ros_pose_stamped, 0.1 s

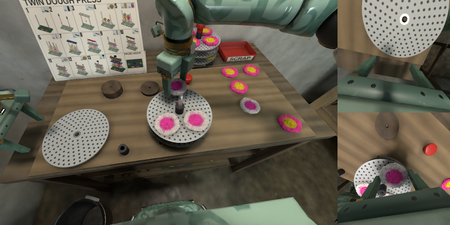R 510 -67 127, 0 -1 -100, 72 -70 0, 75. L 423 379 69, 0 0 -100, -100 -1 0, 93. Base. Head -7 56. Camera 205 -8 430, 55 -7 -83, -12 -99 0
right_pose: {position: {x: 0.5105, y: -0.0673, z: 0.1270}, orientation: {x: 0.921, y: 0.390, z: -0.003, w: 0.002}}
right_gripper: {position: 0.0753}
left_pose: {position: {x: 0.4234, y: 0.3792, z: 0.0691}, orientation: {x: 0.711, y: -0.704, z: 0.001, w: 0.000}}
left_gripper: {position: 0.0931}
base: {forward: 0.0000, left: 0.0000, turn_left: 0.000}
head: {pan: -0.121, tilt: 0.981}

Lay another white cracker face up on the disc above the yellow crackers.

right_pose: {position: {x: 0.4847, y: -0.0336, z: 0.1202}, orientation: {x: 0.921, y: 0.390, z: -0.002, w: -0.001}}
right_gripper: {position: 0.0734}
left_pose: {position: {x: 0.4233, y: 0.3790, z: 0.0693}, orientation: {x: 0.711, y: -0.703, z: 0.001, w: -0.001}}
base: {forward: -0.0001, left: 0.0000, turn_left: 0.000}
